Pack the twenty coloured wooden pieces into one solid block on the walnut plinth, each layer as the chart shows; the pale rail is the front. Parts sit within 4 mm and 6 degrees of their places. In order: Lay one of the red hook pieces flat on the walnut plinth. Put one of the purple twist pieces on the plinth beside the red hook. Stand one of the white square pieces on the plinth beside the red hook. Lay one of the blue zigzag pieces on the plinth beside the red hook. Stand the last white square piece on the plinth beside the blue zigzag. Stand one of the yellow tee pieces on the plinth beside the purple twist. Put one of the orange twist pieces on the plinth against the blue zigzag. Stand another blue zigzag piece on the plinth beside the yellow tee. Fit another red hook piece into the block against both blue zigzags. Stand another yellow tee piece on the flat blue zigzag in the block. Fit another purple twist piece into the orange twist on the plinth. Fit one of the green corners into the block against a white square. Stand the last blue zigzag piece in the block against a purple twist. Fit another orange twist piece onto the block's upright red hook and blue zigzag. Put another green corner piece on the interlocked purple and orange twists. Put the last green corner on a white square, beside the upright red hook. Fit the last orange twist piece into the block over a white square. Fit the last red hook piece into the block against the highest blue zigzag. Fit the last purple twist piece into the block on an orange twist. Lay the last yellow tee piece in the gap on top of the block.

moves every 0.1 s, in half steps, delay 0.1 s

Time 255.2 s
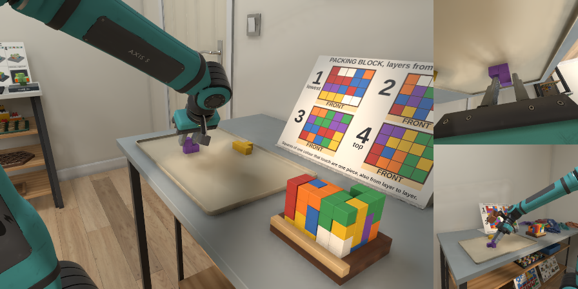C520 R477571443469577556412500452028

hold
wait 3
R498486498
R499474496500502502500
R508454488497508507500
R518446476494516513500
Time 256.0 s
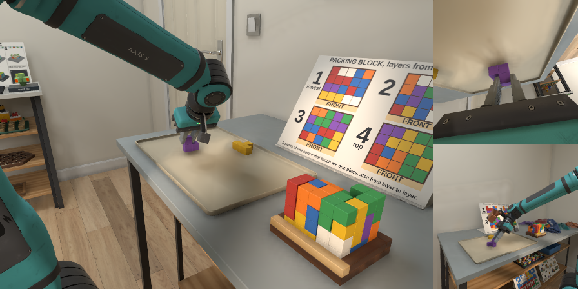C520 R477569443469577556412499453020

R537446457486532525500
R552456438480546536500
R565462421474560547500
R572464412471566552500
R575464408467570555500
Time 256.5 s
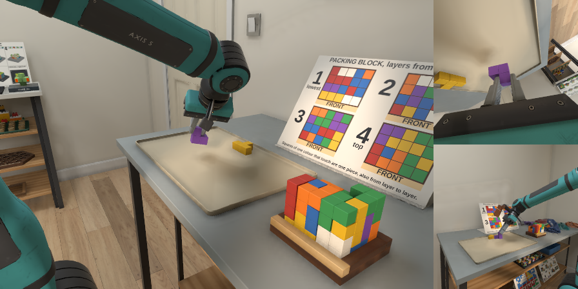C520 R486559432467576556405474481020

R575464406467570555500
R575464408467570557500
R577466405467570557500
R577464407467570557500
R577464407467568557500
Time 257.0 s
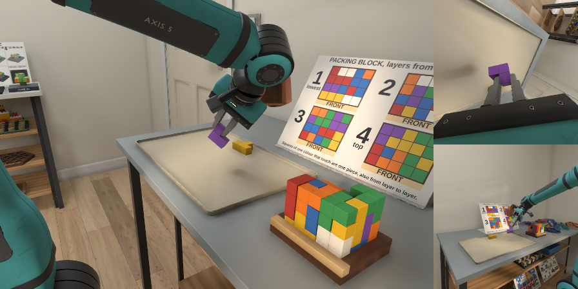C520 R502552413465575557428440535020

R577462407467568557500
R577464407468568558500
R577464407468568558500
R575464408468568560500
R575464408468566560500
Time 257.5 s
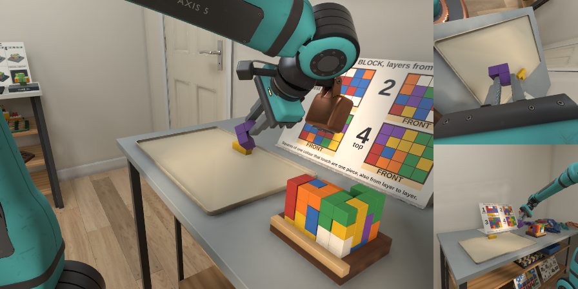C520 R519544394463572558485433573020

R575464408468566560500
R577464407468566560500
R577464407468566560500
R577464409468564562500
R576466412468562562500
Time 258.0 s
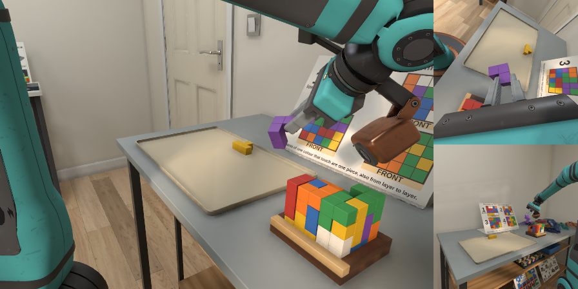C520 R535537374461569561548459577020

R569484419472558560500
R561506428474550551500
R542538448482538538500
R527556467488524524500
R511556484
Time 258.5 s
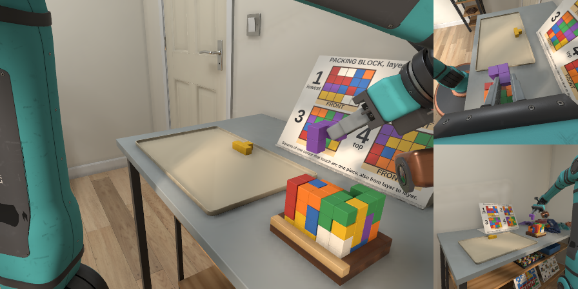C520 R548537359459565564582496557020

R503540493
hold
hold
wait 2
R498498500
hold
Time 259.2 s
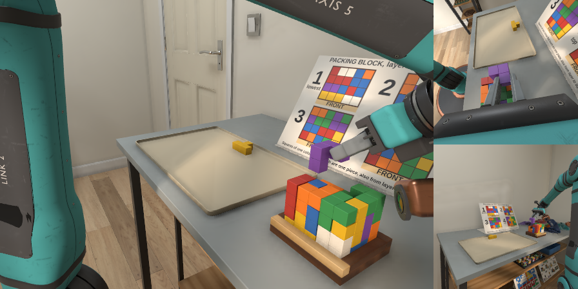C520 R549544358459564564584500554020

hold
R496498501
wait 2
R498500502
R498504502
R498508502
R498512502
R498512500
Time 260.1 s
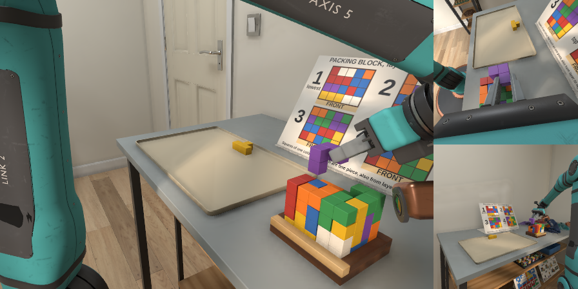C520 R549546358459564564584500554020

R498512500
R498512498
R498512500
R498512500
R496512501
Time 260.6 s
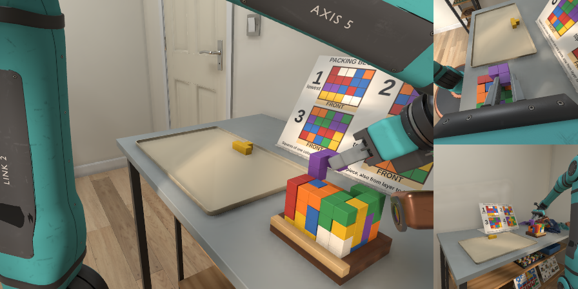C520 R549549358459564565584500554020

R496512499
R496512499
R498512498
R498512500
R498512500
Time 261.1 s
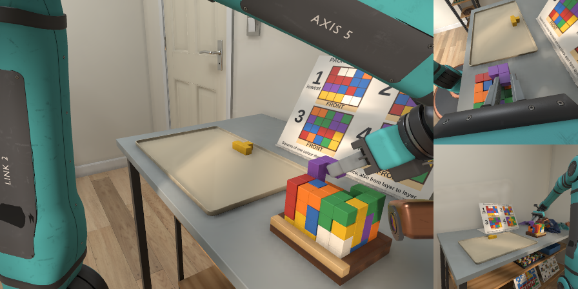C520 R549552358459564565584500554020

R498512500
R498512500
R498512500
R498512500
R498512498
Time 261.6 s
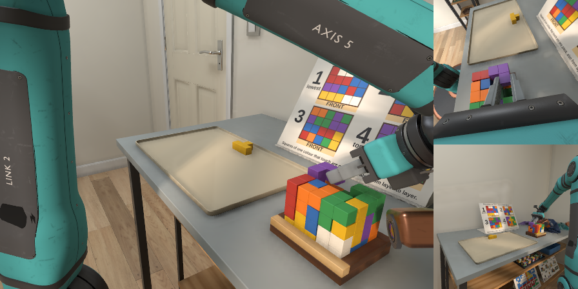C520 R549555358459564565584500554020

R498512498
R498510498
R498508500
hold
hold
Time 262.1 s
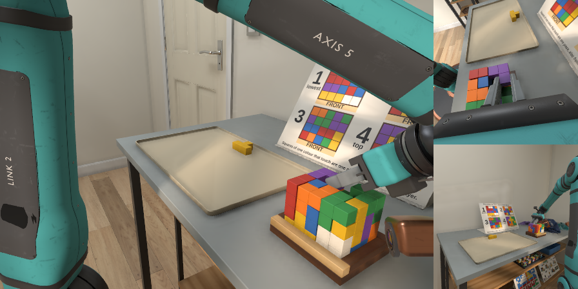C520 R549558358459564565584500554020

hold
R496498501500500500510
R496498501500500500507
hold
hold
hold
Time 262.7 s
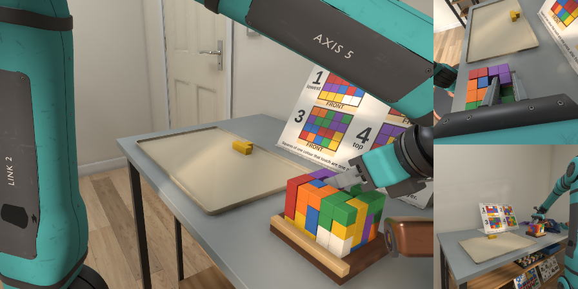C520 R549558358458564565584500554027

hold
R501492494
R504484489
R506468489
R501454496498498498500
R493448516488494492500
R481454540479488483500
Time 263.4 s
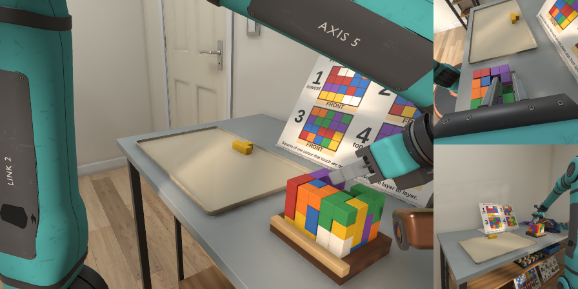C520 R550553357458565564584500554027

R468478573467478471500
R458500597459470465500
R454516608456462457500
R454522610460458456500
R454522610464454456500
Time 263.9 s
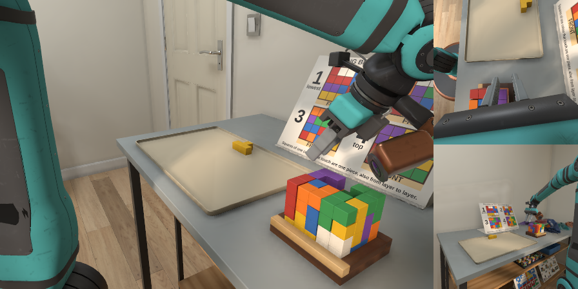C520 R543551374466586537572499570027

R457520613470450457500
R455518615474446456500
R455518624483438460500
R450520633489428463500
R444522644495418474500
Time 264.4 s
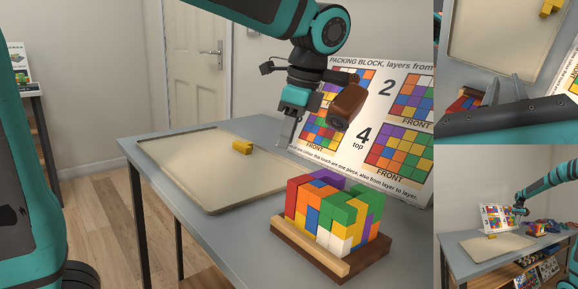C520 R534555398486599508539498592027

R440522653501412484500
R438522655505408493500
R438522657506408497500
R442520644503414495500
R449518627501426492500
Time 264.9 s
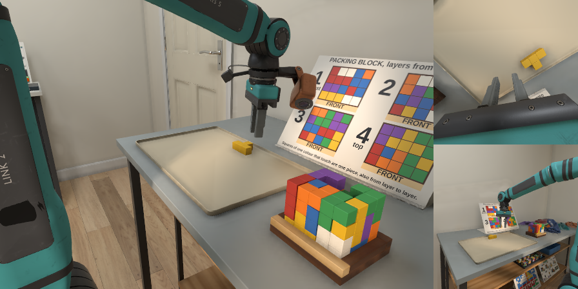C520 R523560430494600501475497597027

R462512594500446490500
R476508559501466492500
R489502528501482496500
hold
R498498502502498500500
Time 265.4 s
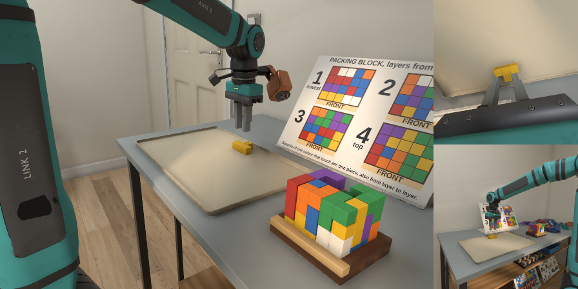C520 R516562446500600499445501584027

hold
hold
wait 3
R499498496
hold
hold
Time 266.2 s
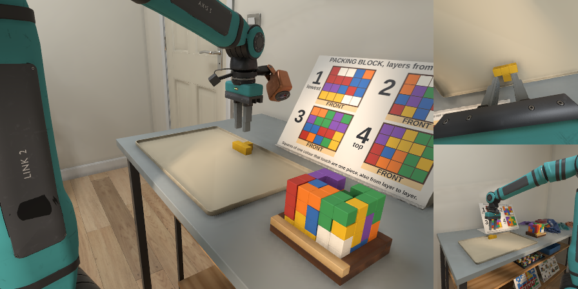C520 R516563446500600500445500584027

R500498498
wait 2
R500498498500500500540
R500498498500500500540
R500498498500500500537
hold
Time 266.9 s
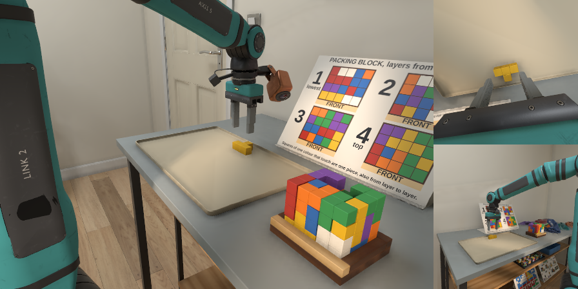C520 R517563446500600500445500584067

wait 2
R498500500
R498508500
R498518498
R500532498
R500544498
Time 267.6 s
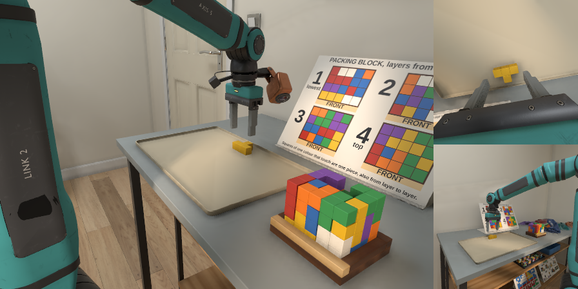C520 R516565446500600500445500584073

R500550498
R500550498
R498536498
R500522500
hold
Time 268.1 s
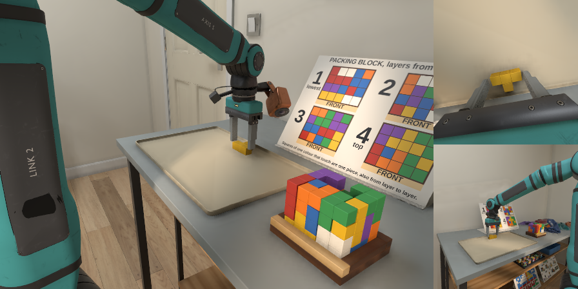C520 R517574446500600500445500584073

hold
hold
R498498498500500500460
R498498498500500500460
R498498498500500500460
